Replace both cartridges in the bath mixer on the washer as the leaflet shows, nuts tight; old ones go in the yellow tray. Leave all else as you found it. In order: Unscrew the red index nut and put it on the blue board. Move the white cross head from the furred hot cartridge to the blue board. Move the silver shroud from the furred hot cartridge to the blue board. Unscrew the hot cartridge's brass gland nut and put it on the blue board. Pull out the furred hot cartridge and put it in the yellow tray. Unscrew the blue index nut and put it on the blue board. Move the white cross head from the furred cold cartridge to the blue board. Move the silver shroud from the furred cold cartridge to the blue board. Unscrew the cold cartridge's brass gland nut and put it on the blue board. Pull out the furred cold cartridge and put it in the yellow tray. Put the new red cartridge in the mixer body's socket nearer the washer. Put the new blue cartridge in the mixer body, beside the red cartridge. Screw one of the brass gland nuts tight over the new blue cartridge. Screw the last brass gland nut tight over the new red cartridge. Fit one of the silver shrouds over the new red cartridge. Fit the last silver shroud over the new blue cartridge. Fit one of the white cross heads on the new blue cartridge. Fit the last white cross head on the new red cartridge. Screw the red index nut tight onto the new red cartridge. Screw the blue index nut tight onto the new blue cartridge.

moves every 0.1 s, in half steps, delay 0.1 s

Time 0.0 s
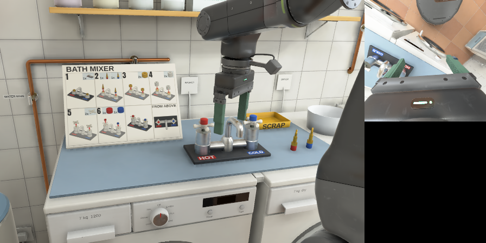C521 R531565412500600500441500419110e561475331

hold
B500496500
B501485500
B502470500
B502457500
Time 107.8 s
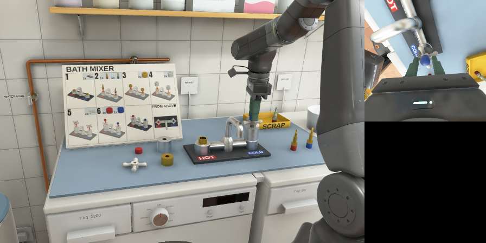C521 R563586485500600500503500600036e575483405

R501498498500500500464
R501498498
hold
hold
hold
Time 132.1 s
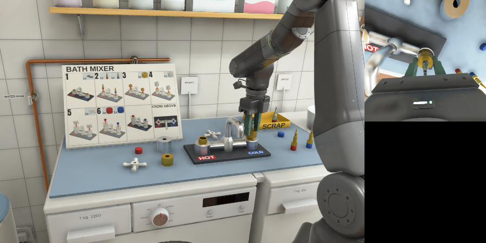C521 R563599485500600500562500579038e573486411

R501500498500392500500
R501500498500392500500
R501500498500390500500
R501500498500390500500
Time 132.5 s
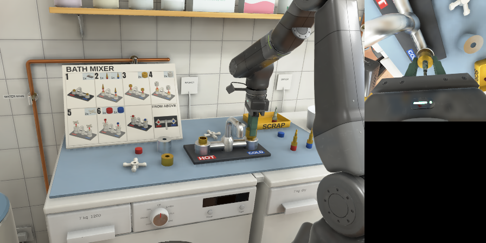C521 R563599485500600500483500599038e573486411

R501500498500392500500
R501500498500392500500
R501500498500390500500
R501500498500390500500
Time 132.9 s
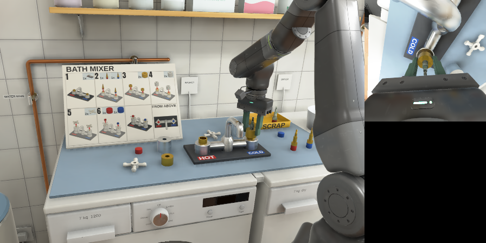C521 R563599485500600500415500553038e573486411

R501500498500392500500
R501500498498392499500
R501500498498390499500
R501500498500390500500
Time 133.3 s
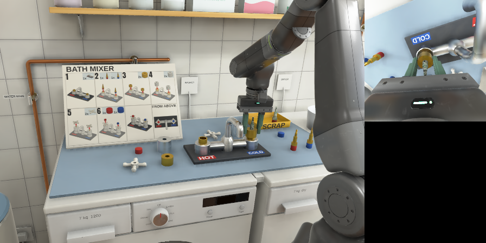C521 R563599485500600500404500472038e573486411

R501500498500392500500
R501500498500392500500
R501500498500392500500
R501500498500392500500
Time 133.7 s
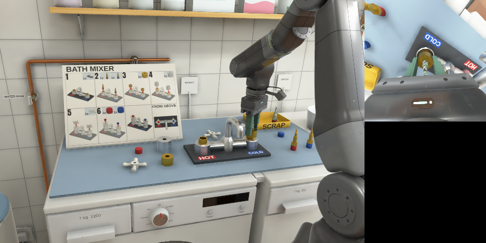C521 R563599485500600500456500410038e573486411

R501500498500390500500
R501500498500390500500
R501500498500392500500
R501502498500392500500
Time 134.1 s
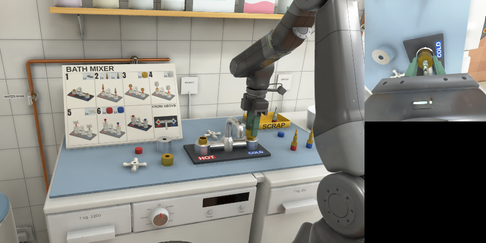C521 R563599485500600500537500407038e573486411

R501502498500390500500
R501502498500390500500
R501502498500392500500
R501502498500392500500
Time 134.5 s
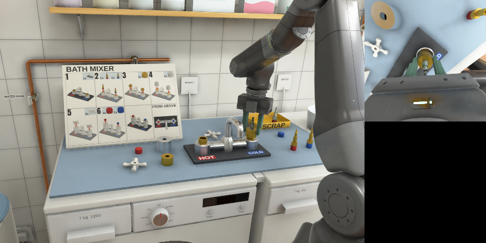C521 R563599485500600500594500465038e573486411

R501502498500398500512
R501502498500436500500
hold
hold
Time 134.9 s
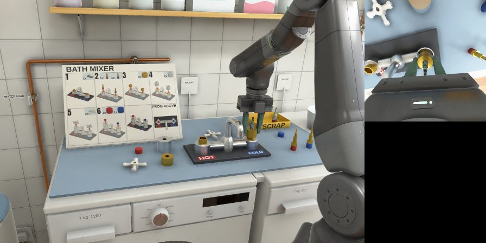C521 R563599485500600500599500514050e573486411

hold
hold
R499498498500508500500
R499498498500544500500
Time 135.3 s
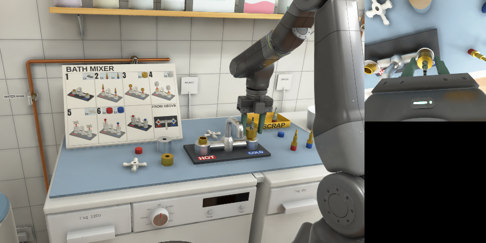C521 R563600485500600500599500511050e573486411

R501498498500584500500
R501498498501602498500
R501498498501606498500
R499498498502606501500
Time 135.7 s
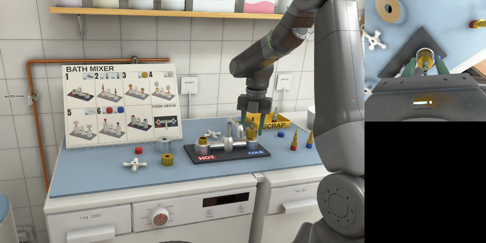C521 R563600485500600499582499443050e573486412

R501498496502606501500
R501498496500606500500
R501500498500606500500
R499500498500604500500
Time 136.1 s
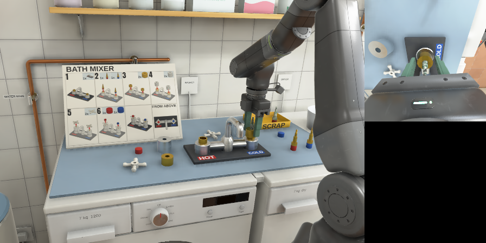C521 R563600485500600500515500401050e573486411

R499498498500604500500
R501498498500606500500
R501498498500606500500
R501498498500606500500
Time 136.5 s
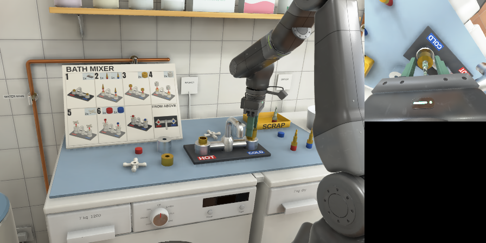C521 R563600485500600500438500421050e573486411

R501498498500606500500
R501500498500604500500
R499500498500604500500
R499498498500606500500
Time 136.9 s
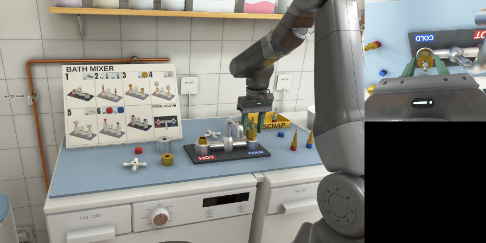C521 R563600485500600500400500490050e573486411

R501498498500606500500
R501498496500606500500
R501498496500606500500
R501498498500604500500
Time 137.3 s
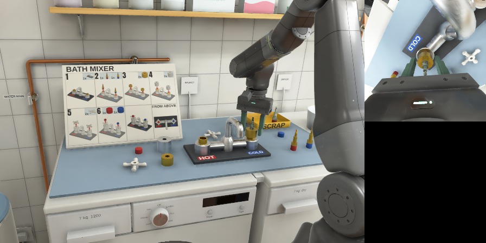C521 R563600485500600500425500566050e573486411

R501498498500598500500
R499500498500560500500
R499500498502520501500
hold
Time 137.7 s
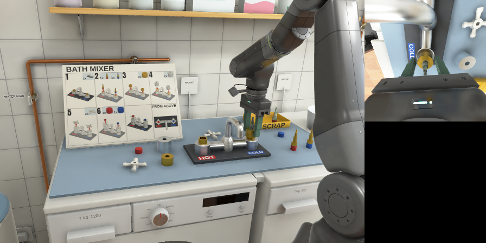C521 R563600485500600500463500593050e573486411

R501498498500500500460
R501498498500500500460
R501498498500500500460
R501498498501500498460
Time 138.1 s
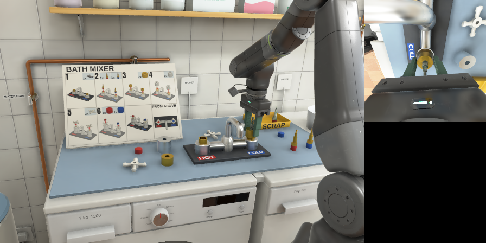C521 R563600485500600500463500593039e573486411

R501498498501500498490
R501498498500498500490
R501498498500492500490
R501498498500456500500
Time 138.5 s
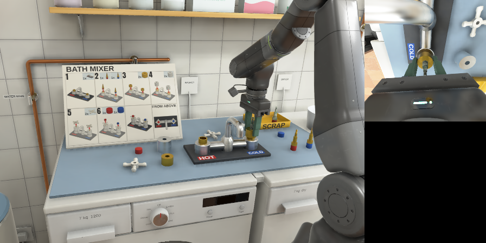C521 R563600485500600500461500592039e573486411

R501498498500414500500
R501498498500398500500
R501498498500396500500
R501498498500394500500
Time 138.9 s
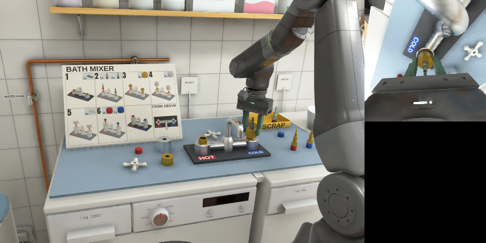C521 R563600485500600500410500543039e573486411

R501498498500394500500
R501498498500394500500
R501498498500394500500
R501498498500394500500
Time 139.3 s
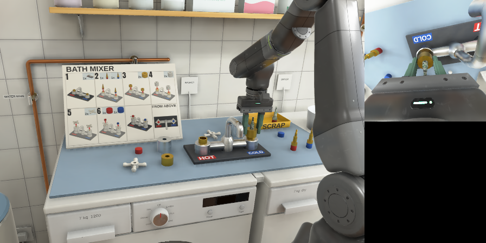C521 R563600485500600500407500464039e573486411

R501498498500394500500
R501498498500394500500
R501498498500394500500
R501498498500396500500
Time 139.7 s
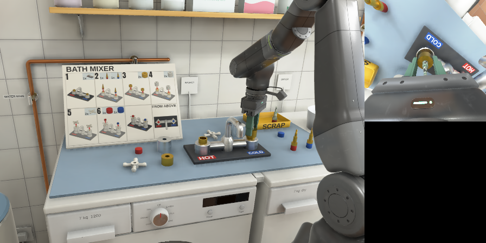C521 R563600485500600500462500407039e573486411

R501498498500396500500
R501498498500394500500
R501500498500394500500
R501500498500394500500
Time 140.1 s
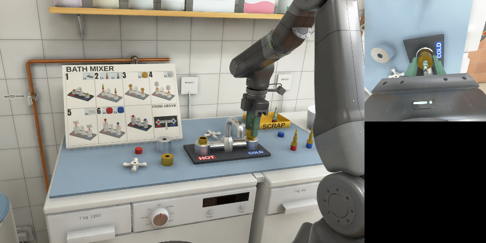C521 R563599485500600500541500409039e573486411

R501500498500394500500
R501500498500394500500
R501500498500394500500
R501500498500394500500
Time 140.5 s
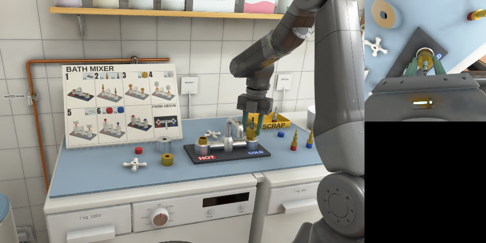C521 R563599485500600500594500467039e573486411

R501500498500402500511
R501500498500440500500
R501500498500480500500
hold
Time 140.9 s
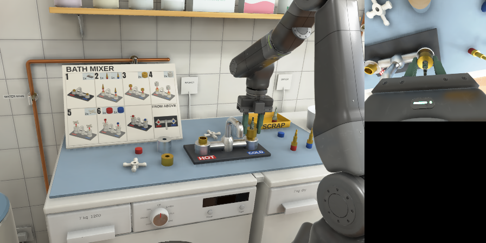C521 R563600485500600500599500514050e573486411

hold
hold
R499498498500544500500
R499498498501590498500
R501498498501604498500
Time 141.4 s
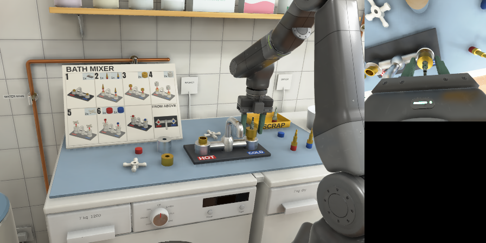C521 R563600485500600500600500490050e573486411

R501498498502606501500
R501498498502606501500
R501498496500606500500
R501500498500606500500
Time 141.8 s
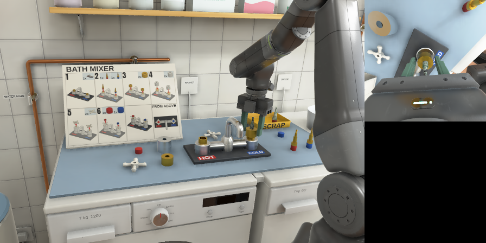C521 R563599485500600500561500421050e573486411

R501500498500606500500
R499498498500604500500
R499498498500604500500
R501498498500606500500
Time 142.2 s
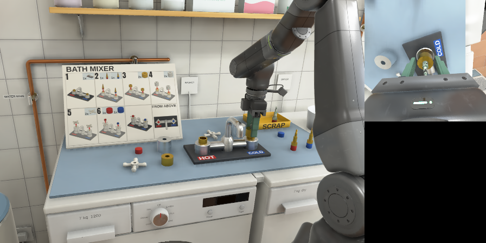C521 R563600485500600500485500401050e573486411

R501498498500606500500
R501498498500606500500
R499498498500606500500
R499500496500604500500
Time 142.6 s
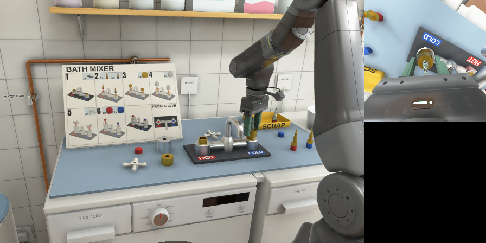C521 R563599485500600500417500444050e573486411

R501500496500604500500
R501498498500606500500
R501498498500606500500
R501498498500606500500
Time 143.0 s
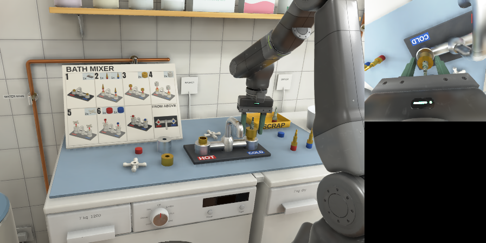C521 R563600485500600500402500521050e573486411

R501498498500606500500
R499498498500604500500
R499498498501598498500
R501498498502560499500
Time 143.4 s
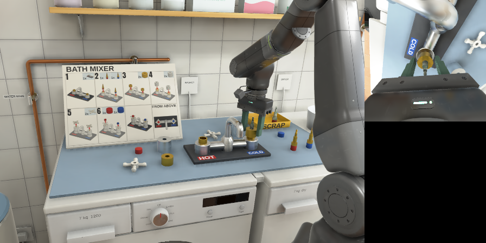C521 R563599485500600499447501585050e573486411

R501500498502520501500
hold
R501498498500500500460
R501498498500500500460
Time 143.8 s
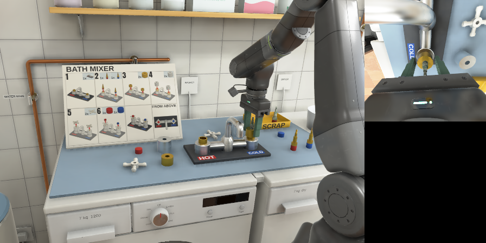C521 R563600485500600500463500593050e573486411

R499498498500500500460
hold
hold
R501498498500498500461
R501498498500492500500
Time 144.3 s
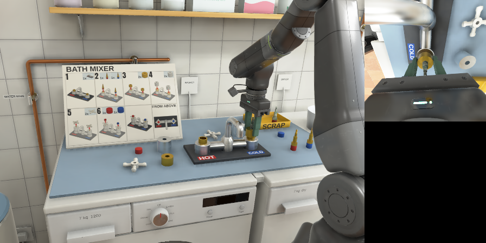C521 R563600485500600500463500593039e573486411

R501498498500456500500
R501498498500414500500
R501498498500398500500
R501498498500396500500
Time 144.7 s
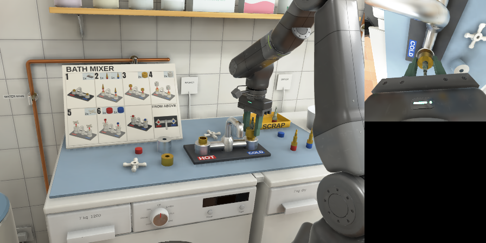C521 R563600485500600500427500568039e573486411

R501500498500394500500
R501500498500394500500
R501500498500394500500
R501500498500394500500
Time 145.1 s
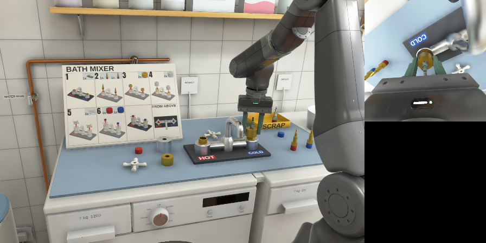C521 R563599485500600500400500494039e573486411

R501500498500394500500
R501500498500394500500
R501500498500394500500
R499500498498394499500
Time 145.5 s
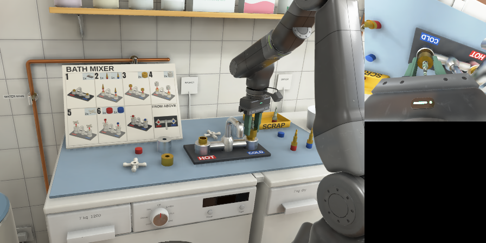C521 R563599485500600500436500423039e573486411

R499500498498396499500
R499500498500396500500
R499500498500394500500
R499500498500394500500
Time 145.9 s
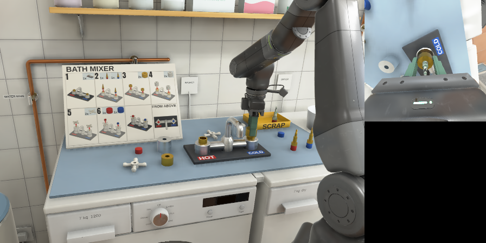C521 R563599485500600500511500401039e573486411

R499500498498394499500
R499500498498394499500
R499500498500394500500
R499500498500394500500
